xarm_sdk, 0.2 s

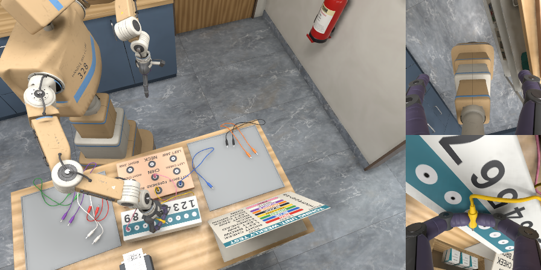R 434 -607 68, 30 -14 -94, 43 90 0, 6, tips 0 -12 127, 0 10 129. L 347 -19 266, 0 0 -100, 0 -100 0, 126, tips 0 75 146, 0 -74 147. Base. Camera 559 -864 1310, 3 48 -88, 100 0 3
right.set_servo_cartesian([434.4, -606.9, 68.0, 180.0, 19.2, 154.8])
right.set_gripper_position(38)
right.move_thumb(0.0, -12.0, 127.5)
right.move_index(0.0, 10.3, 128.7)
left.set_servo_cartesian([347.2, -18.5, 266.0, -180.0, 0.1, 0.0])
left.set_gripper_position(850)
left.move_thumb(0.0, 74.6, 146.0)
left.move_index(0.0, -74.0, 146.6)
base.move(0.0, 0.0, 0.0)

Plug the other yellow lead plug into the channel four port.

right.set_servo_cartesian([434.2, -607.0, 67.6, 180.0, 19.1, 154.9])
right.set_gripper_position(0)
right.move_thumb(0.0, -6.0, 125.5)
right.move_index(0.0, -0.7, 123.3)
left.set_servo_cartesian([347.0, -18.4, 266.1, -180.0, 0.0, 0.0])
base.move(-0.1, -0.1, 0.0)
